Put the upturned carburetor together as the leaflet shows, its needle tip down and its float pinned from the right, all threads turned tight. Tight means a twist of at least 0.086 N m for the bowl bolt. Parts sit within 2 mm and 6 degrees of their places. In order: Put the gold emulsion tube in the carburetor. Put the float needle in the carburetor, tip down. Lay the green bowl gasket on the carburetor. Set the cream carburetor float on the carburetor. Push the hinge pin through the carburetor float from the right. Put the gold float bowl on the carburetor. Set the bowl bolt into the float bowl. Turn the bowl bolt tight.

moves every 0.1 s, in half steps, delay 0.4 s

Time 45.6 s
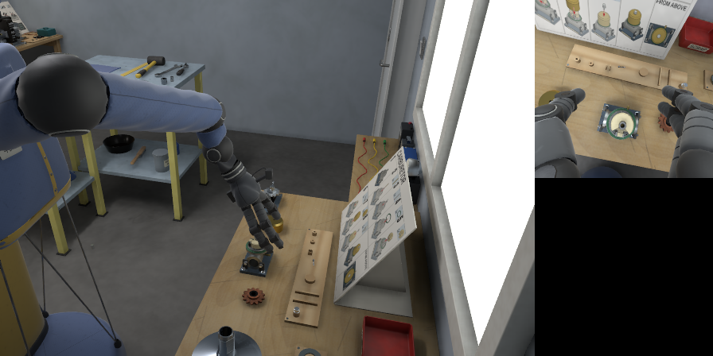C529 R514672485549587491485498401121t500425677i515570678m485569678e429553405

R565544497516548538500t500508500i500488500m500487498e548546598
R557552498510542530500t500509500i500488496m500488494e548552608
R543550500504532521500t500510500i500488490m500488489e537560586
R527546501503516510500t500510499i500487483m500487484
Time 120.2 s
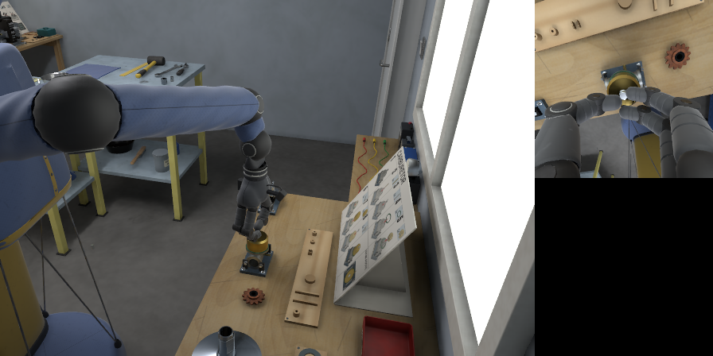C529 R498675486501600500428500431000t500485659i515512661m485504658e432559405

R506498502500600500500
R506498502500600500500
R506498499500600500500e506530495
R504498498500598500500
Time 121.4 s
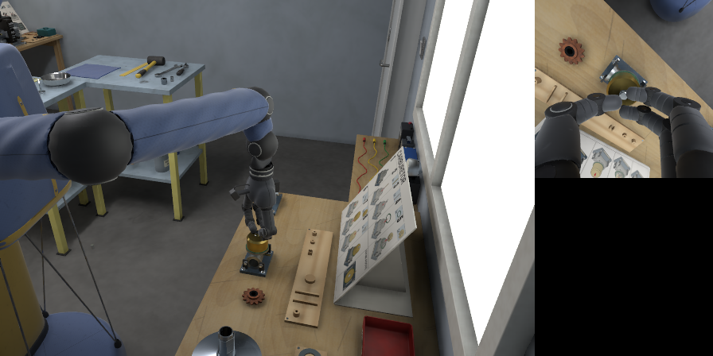C529 R501675486500600500477500597000t500486659i515513661m485504658e434571403

R496498495500584500500e499506494
R495498496500586500500e496484499
R494498498500590500500
R494498498500592500500e500516493
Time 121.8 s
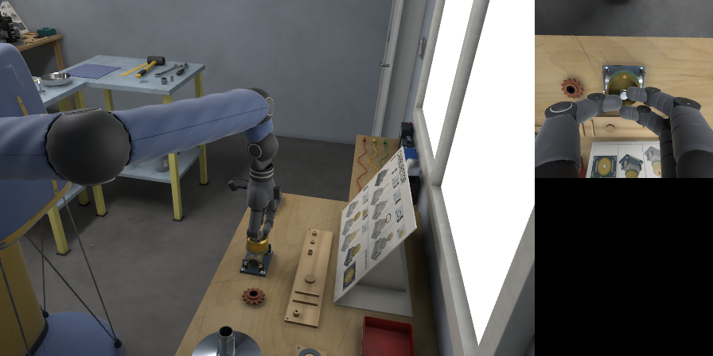C529 R501675485500600500543500590000t500486659i515513661m485504658e434572402

R493498500500592500500e500502497
R493498500500588500500i500490495e497488500
R494498501500580500500
R494498501500548500500
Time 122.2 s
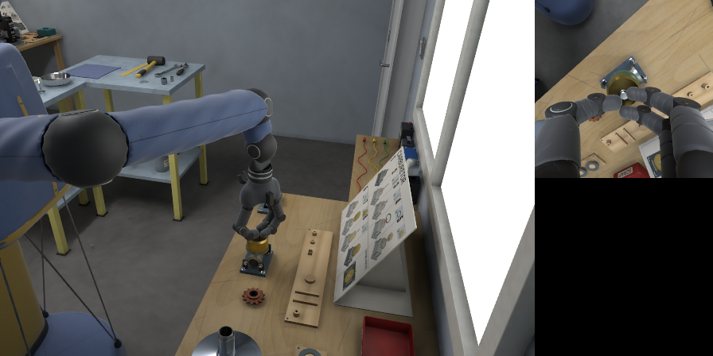C529 R500675484500600500590500544000t500486659i515513661m485504658e433571401

R497498500500518500500
hold
hold
R499496502t500504498i500493496e500486507
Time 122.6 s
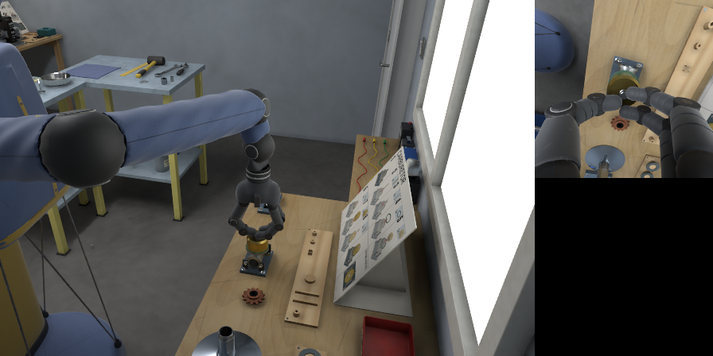C529 R499675483500600500599500489000t500486659i515512661m485504658e433570400

R500494500t500501500i500497499e498480509
Rt500499500i500501500m500501500e499490504
R499496502500492500500t500498499i500503500m500502500e499490504
R500496503500464500500t500496499i500504500m500504500e499476512
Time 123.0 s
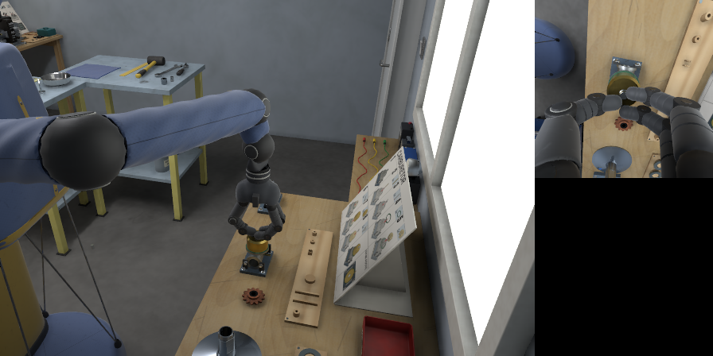C529 R499675483500600500599500489000t500485659i515512661m485504658e433569400

R502494504500432500500t500494500i500507500m500511501
R504494505498414499500t500497500i500505499m500511501e499476514
R504496505498408499500i500503499m500509502
R505496506500406500500m500505501e499476517
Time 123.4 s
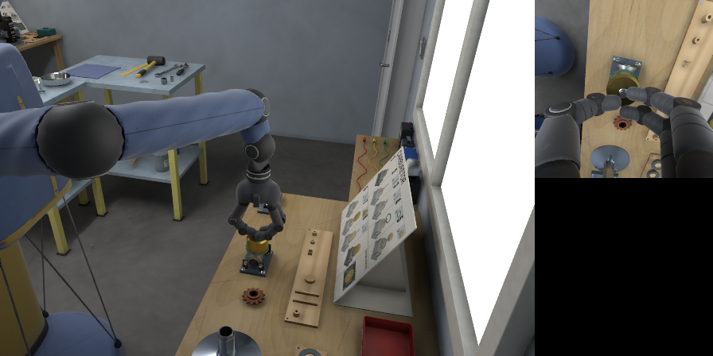C529 R500675483500600500600500500004t500483658i515514661m485506658e432564402

R502498507500404500500m500503501e499476517
R502496507500404500500
R501496508500402500500e500476520
R501498508498400499500
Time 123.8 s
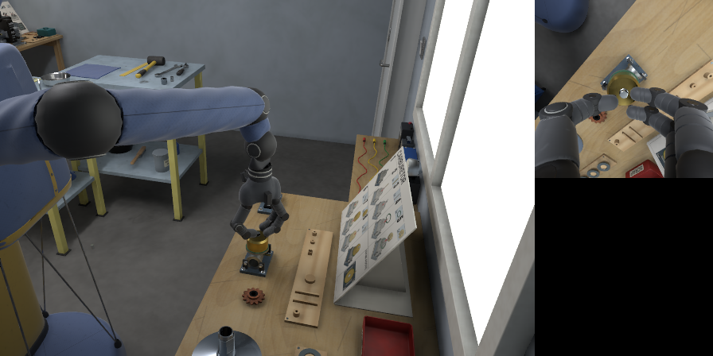C529 R501674484500600500577500563014t500480658i515519661m485516659e431558405

R500496510500406497500
R495498509500410500500
R495496506500412500500
R495498509500410500500
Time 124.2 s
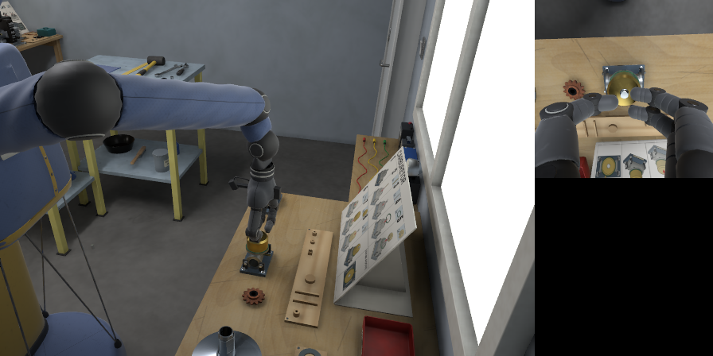C529 R501674485500600499505501600015t500480658i515519660m485518660e431552409

R494498508500404500500
R492498507498400499500
R491496505500400497500e493468522
R491498505500400500500e492466524
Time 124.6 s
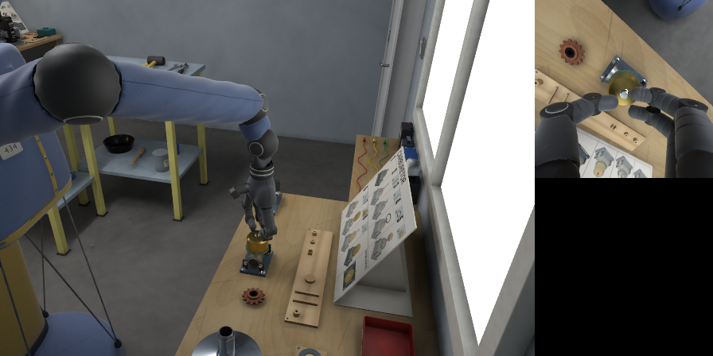C529 R501674486500600500448500585015t500480658i515519660m485518660e430547413

R492496504500400500500e492468524
R490498503500400500500e492470524
R492498501500400500500e490470523
R491498498500400500500
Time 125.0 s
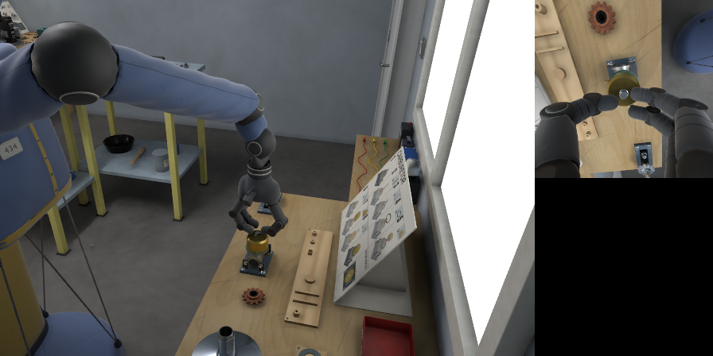C529 R500674487500600500403500526015t500480658i515519660m485518660e428540417

R492496497498400499500
R492496497500400497500e489468527
R495498496500400500500e490470530
R496498495500400500500
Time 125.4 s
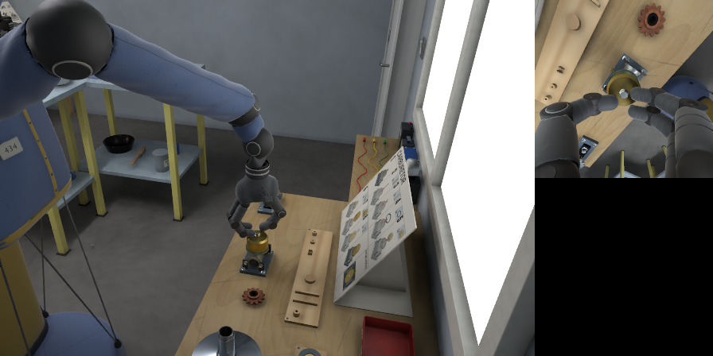C529 R498675487500600500413500452015t500480658i515519660m485518660e426532423

R498498496500400500500
R498498496500400500500e492474537
R497500498500426500500
R498498499500466500500
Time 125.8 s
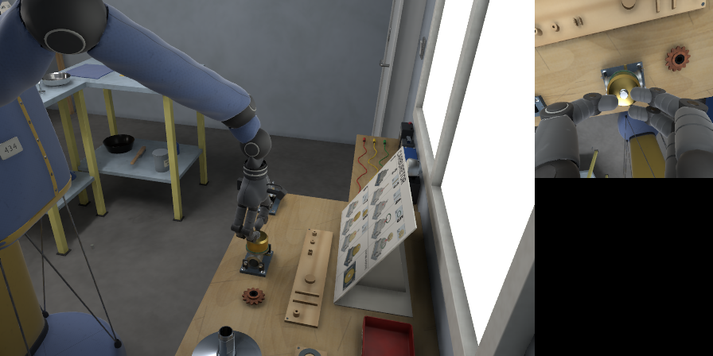C529 R497675486500600499470500405015t500480658i515519660m485518660e423525429

hold
hold
Rt500501500i500499499
R498498503t500505500i500494499m500495500
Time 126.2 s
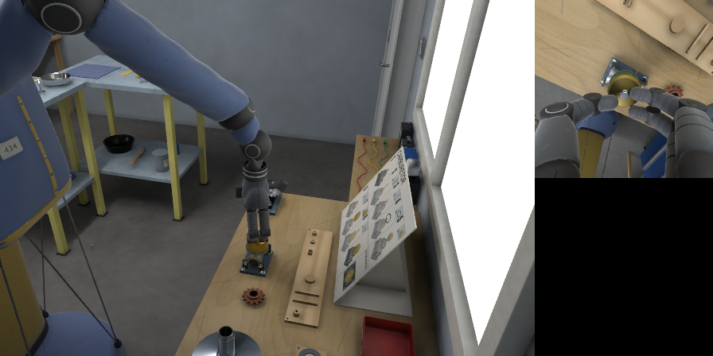C529 R497675485500600500523500403015t500480658i515519660m485518660e421520435

Ri500495500
Rt500504500i500495500
Rt500504500i500495500m500495500
Ri500495500m500495500
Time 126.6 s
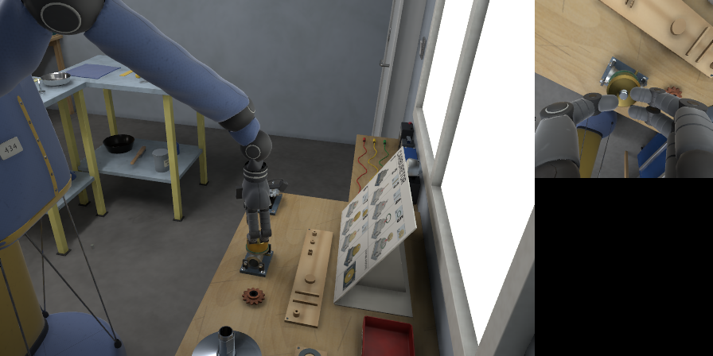C529 R497675484500600500523500403013t500482658i515517660m485517660e421520435

Rt500498500i500500499
Rt500500499i500499499m500499500
Rt500503498i500497498m500500499
Rt500505497i500495498m500498498
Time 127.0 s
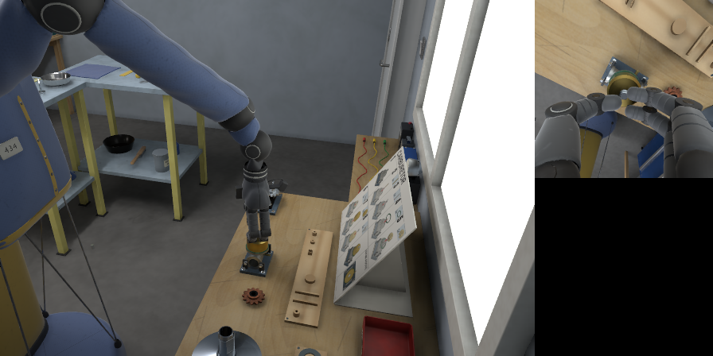C529 R497675485500600500523500403004t500485659i515513661m485511660e421520435

Rt500506497
R498498503500526500500i500494497e510522477
R498498506500568500500
R498498506500596500500t500506497i500492497m500498500
R500500507500602500500i500492496m500498499
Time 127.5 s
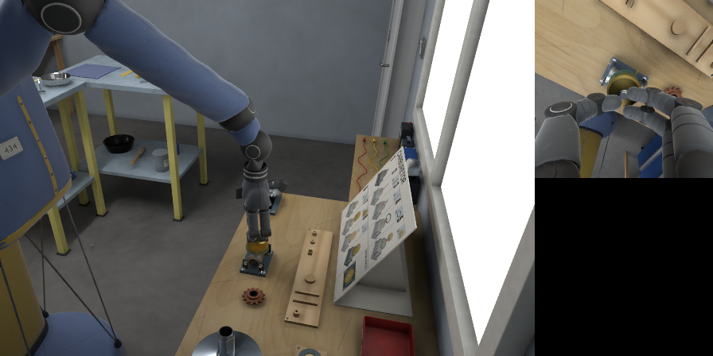C529 R497675485500600500523500403003t500486659i515513660m485508658e421520435

R501498508500602500500
R502498507500602500500t500507496e518540473
R504500505500602500500
R504500505500602500500
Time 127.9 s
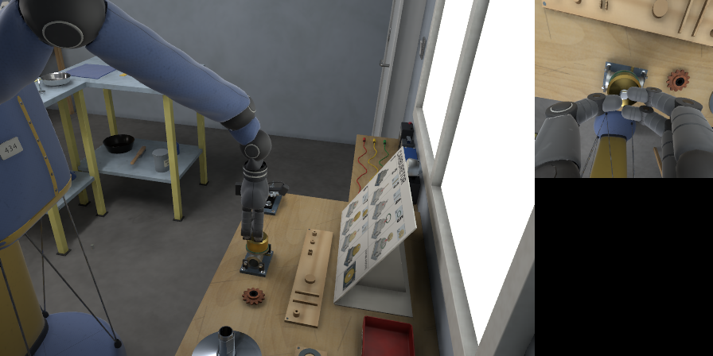C529 R497675486500600500471500404002t500486659i515513661m485507658e424527426

R505498504500602500500e517544478
R505498504500602500500
R504498501500602500500e515542481
R504498501502602501500
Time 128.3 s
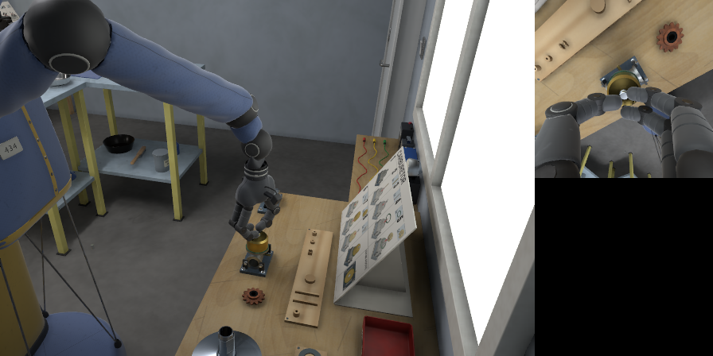C529 R498675487501600500413500451001t500486659i515513661m485506657e427535420

R504500498502602501500e513542480
R504498498500602500500
R502498497500600500500
R502498497500600500500e511540483
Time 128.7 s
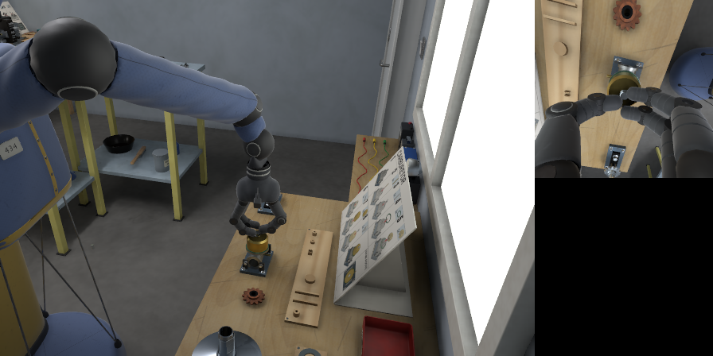C529 R500675487501600500404501527001t500486659i515513661m485506657e429544415

R501498496500602500500
R501498496500600500500e508536483
R499498494500600500500i500491495m500499500
R498498496500600500500e507534485
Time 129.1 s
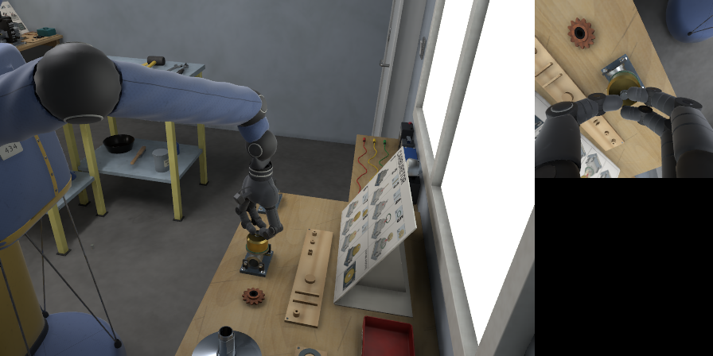C529 R501675486500600500450500586001t500487659i515514661m485506657e431551410

R498498496500598500500
R498498496500598500500e504532485
R495498496502598501500
R495498496500596500500e504532485
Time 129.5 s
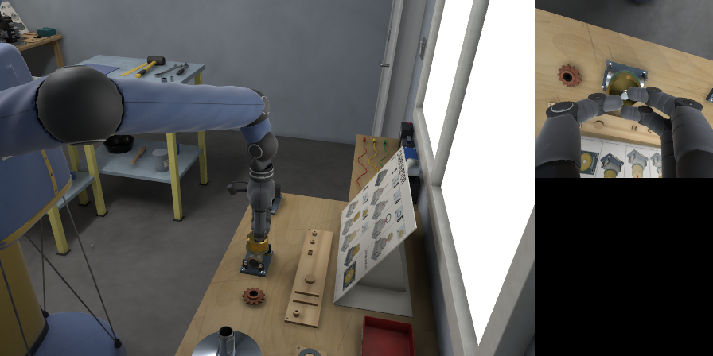C529 R501675485500600500523500597000t500487659i515514661m485506657e432558406

R494498498500598500500e505526491
R494498498500592500500
R496498499500556500500
hold
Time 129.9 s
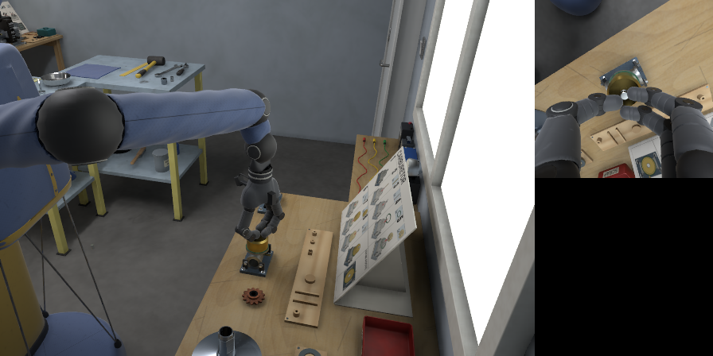C529 R500675483500600500587500549000t500487659i515514661m485505657e432565402

hold
hold
R500496500t500503498i500495498e499490504
R500494500t500499500i500499500e498480509
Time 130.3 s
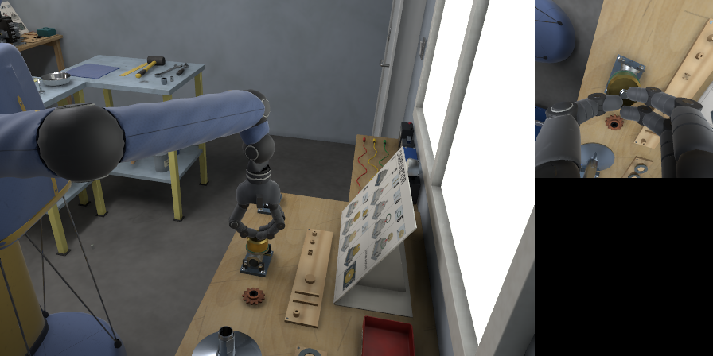C529 R499675483501600500600499507000t500486659i515513661m485505657e432568401

R499494502500500500500t500498500i500502500m500502500
R500494503500494500500t500497500i500503500m500503500e499490504
R500496503500462500500t500496500i500505500m500506500e499476514
R501494506500428500500t500495500m500510502
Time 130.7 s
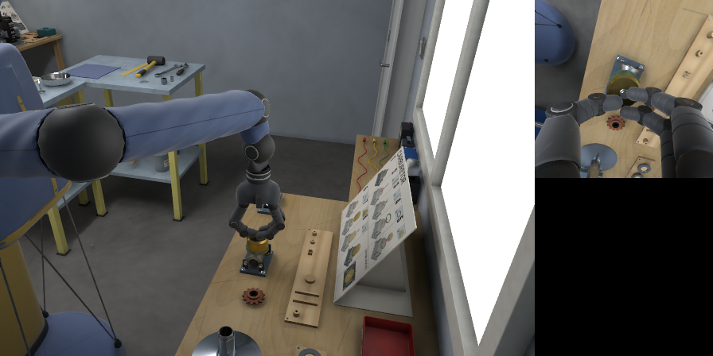C529 R499675483500600500600500507000t500486659i515513661m485505657e432565401

R502494507498412499500m500509502e499474517
R504496505498408499500i500501499m500507502
R505498506500406500500e500474520
R504498508500402500500m500502501e499474522
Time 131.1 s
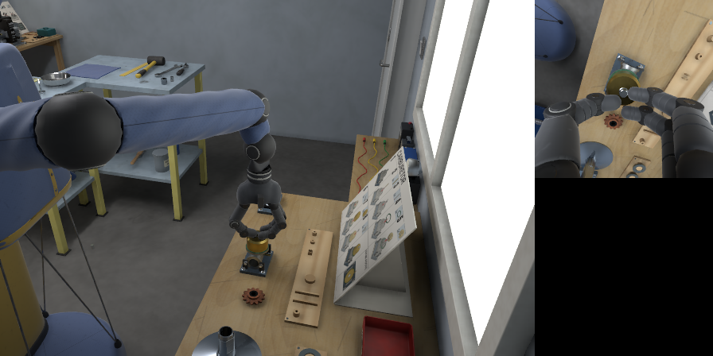C529 R500675483500600500597500526007t500483659i515517661m485509657e431560403

R500496510500402500500e499474522
R498496509500406500500t500501500e500486513
R498498509500410500500t500501500e503494510
R500498507498414499500e500488513
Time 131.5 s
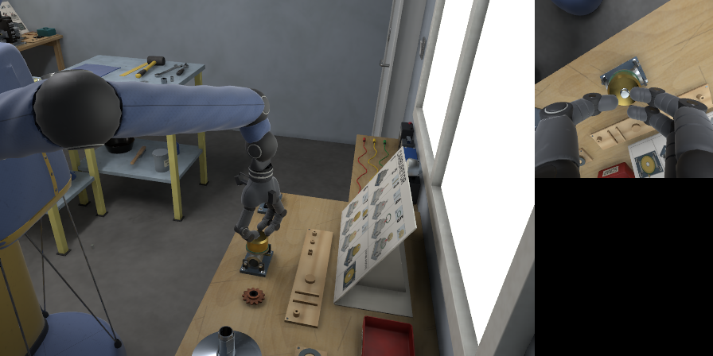C529 R501675484500600500557500582015t500480659i515518660m485517659e431554408

R497496508500410497500
R494496511500404500500e496472522
R494498508500400500500e495468526
R494496508498398499500e493468525
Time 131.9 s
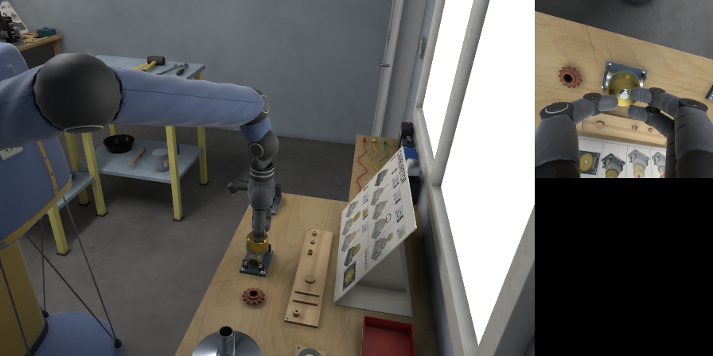C529 R501675485500600500489500599014t500480659i515518660m485517660e431550411

R491498505498396499500e493470522
R491498505500396500500e493470522
R490498503500396500500e492468524
R492496501500398500500e490468525
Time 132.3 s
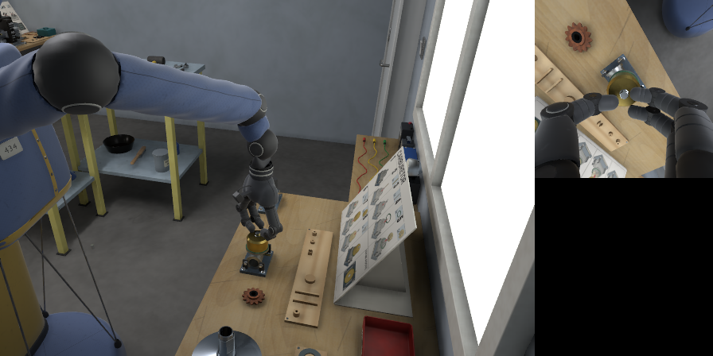C529 R501675487500600500425500567014t500481659i515518660m485517660e429542416

R490496500500396500500
R491498498498396499500
R492498497501396498500e490468530
R492498497500398500500
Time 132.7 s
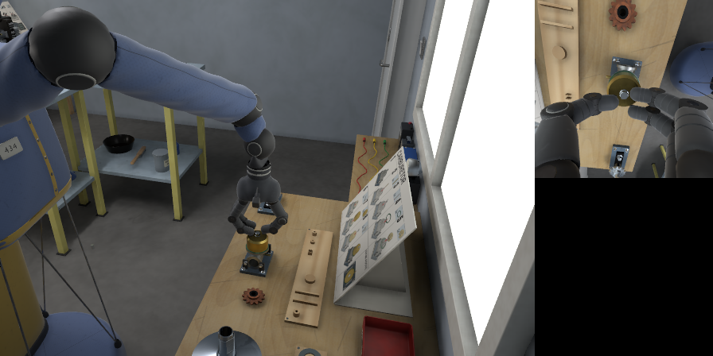C529 R499675487500600500400500494014t500481659i515518660m485517660e426534422

R495496496500396500500
R496498495500398500500
R498496493500396500500e489472537
R499498494500398500500
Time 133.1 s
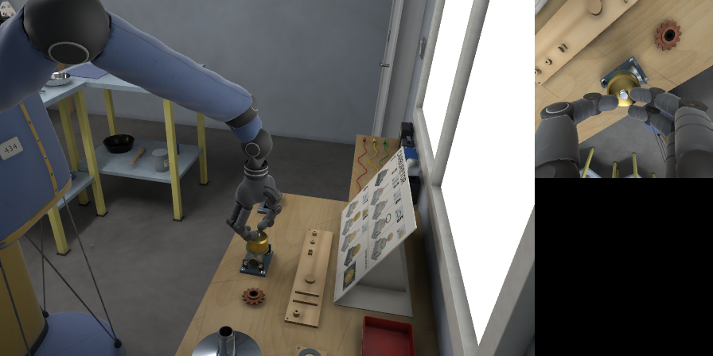C529 R498675486500600500435500424014t500481659i515518660m485517660e423526429

R500498497501404498500e499494514
R500502497501416498500e505508494
R500500497500448500500e506512492
hold
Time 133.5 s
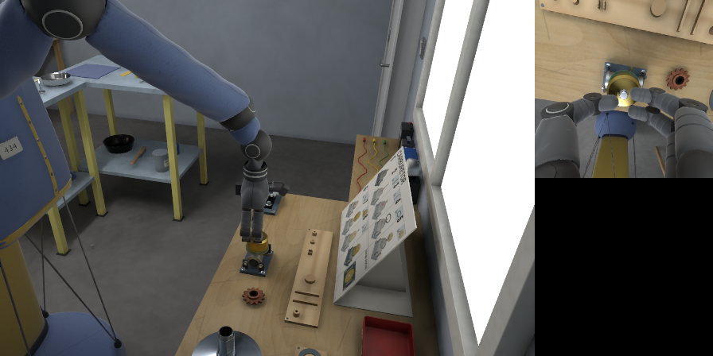C529 R497675484500600500508500400014t500481659i515518660m485517660e421519437

hold
hold
R498498503500518500500e513526470
R496498502500532500500e518544443
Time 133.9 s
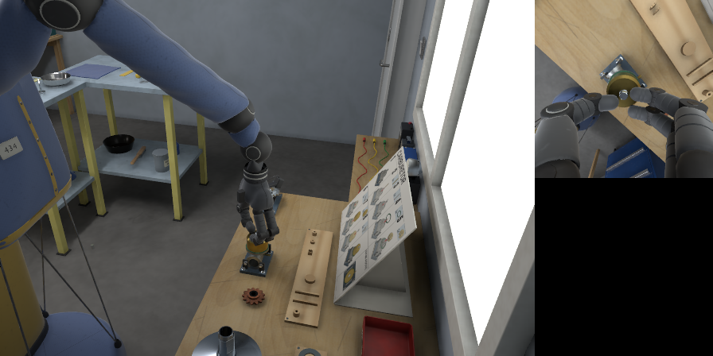C529 R498675484500600500555500417014t500481659i515518660m485517660e421520436

R497498500500524500500
hold
R498496506498502499500
hold
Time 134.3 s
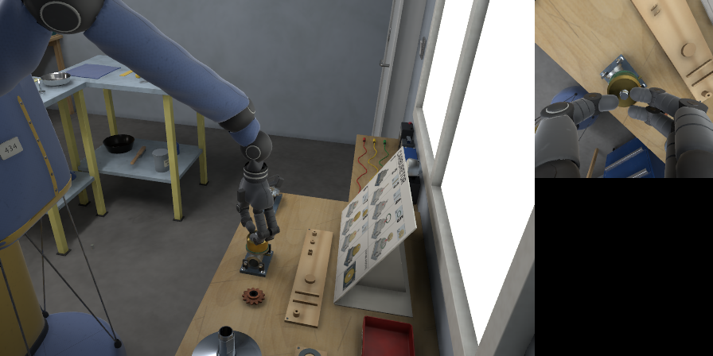C529 R497675484500600500547500412014t500481659i515518660m485517660e422524430

R499496502
hold
hold
R499498502
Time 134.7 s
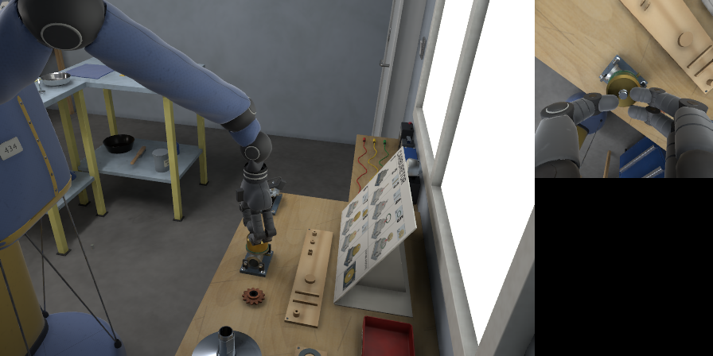C529 R497675484500600500541500409014t500481659i515518660m485517660e422524429

hold
hold
Rt500505500i500495500m500495500
hold
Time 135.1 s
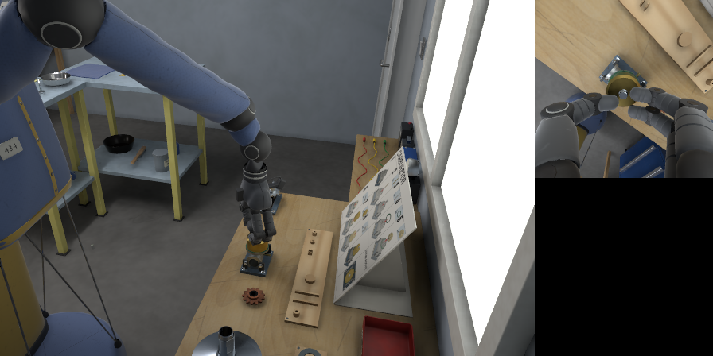C529 R497675484500600500541500409014t500481659i515518660m485517660e422524429

Rt500505500
Rt500504500i500495500m500495500
Rt500499499i500495500m500495500
Rt500498499i500500501
Rt500501499i500499499m500501500
Rt500504498i500498498m500500499
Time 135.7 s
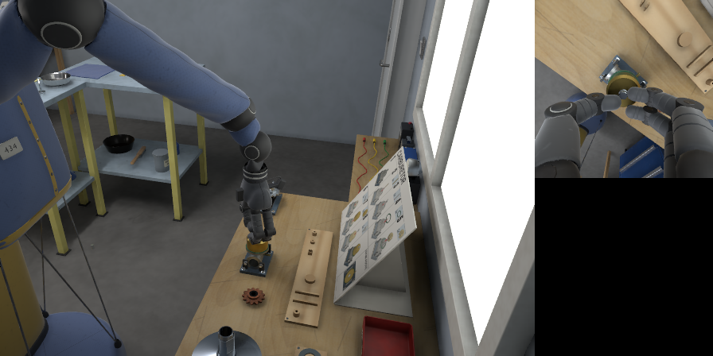C529 R497675484500600500541500409006t500485659i515514660m485513660e422524429

Rt500507497i500496497m500498498
hold
R498498503500522500500t500504498i500497498m500499500e514538463
R496498505500562500500i500496498e526580424
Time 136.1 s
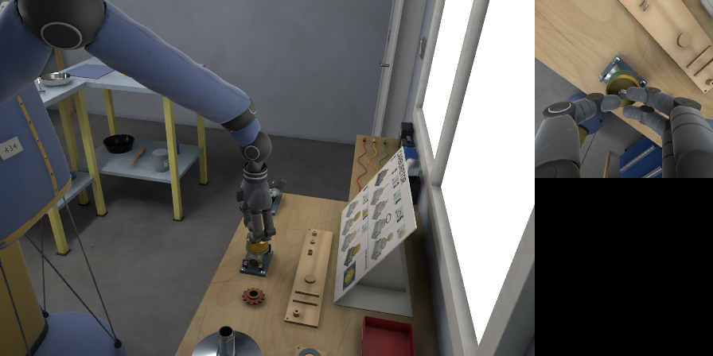C529 R497675484500600500541500409004t500485659i515513660m485510659e422524429

R499498504500588500500
R500498507500598500500i500494498
R500498510500602500500t500506497m500499499
R501498508500604500500t500507496i500496498
R502498507502604501500t500508496i500495497m500498499
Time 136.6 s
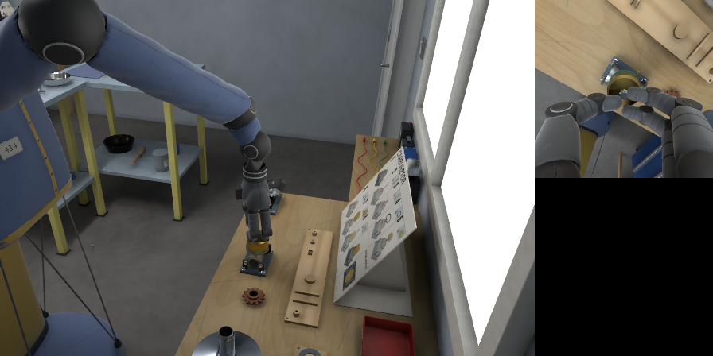C529 R497675485500600500512500401003t500485659i515513660m485508659e426535418

R504498505500602500500
R505498504499600502500i500493497m500498499e515536491
R505498504500598500500t500508495
R504498501500592500500
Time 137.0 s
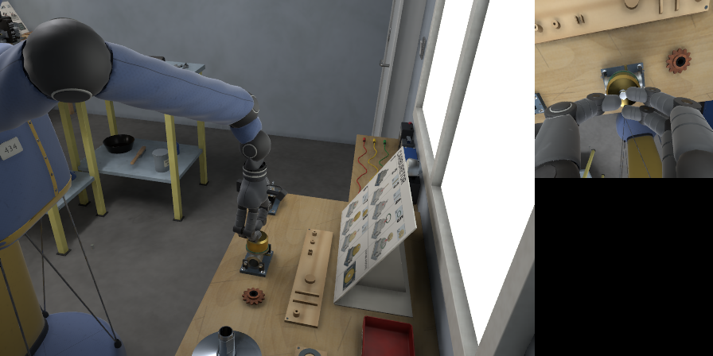C529 R497675486501600500439500421002t500485659i515512660m485508658e428544412

R504498501502588501500e508522499
R504498501500594500500e506514502
R504498501500598500500
R504498498500600500500
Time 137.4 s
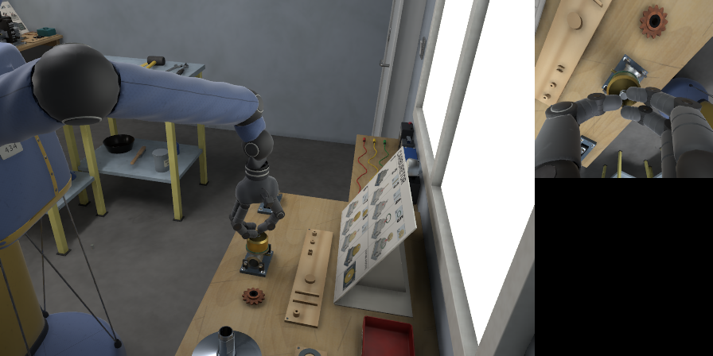C529 R499675487501600500401501483001t500486659i515513661m485506657e431551409

R505498496500602500500e510536490
R502500497500600500500
R502500497500598500500e507532490
R501500496500598500500
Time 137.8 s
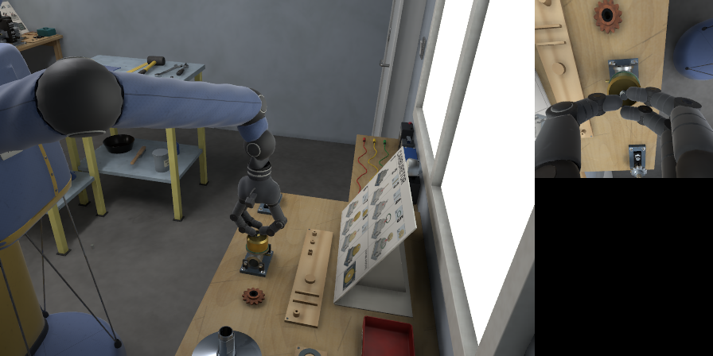C529 R500675487500600500415500552000t500486659i515513661m485506657e432556408

R501500496500598500500
R502500494500596500500e504530488
R499498494500596500500
R499498494500596500500
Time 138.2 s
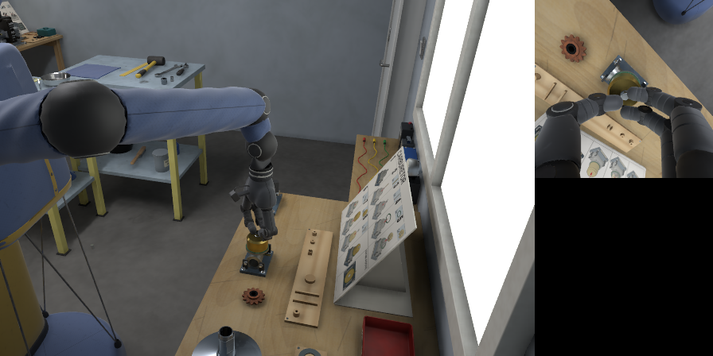C529 R501675485500600500474500597000t500487659i515514661m485506657e433562405

R498498496500598500500e501526488
R495500496500598500500t500505497i500490495
R495498496500594500500e500516493
R494498498500590500500e497490500
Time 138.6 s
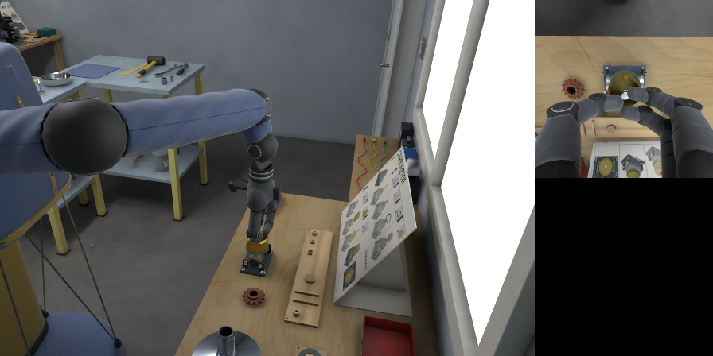C529 R501675484500600500546500589000t500487658i515514662m485506657e433569402

R493498500500586500500e499492502
R494498501500556500500
R499498502500522500500
hold
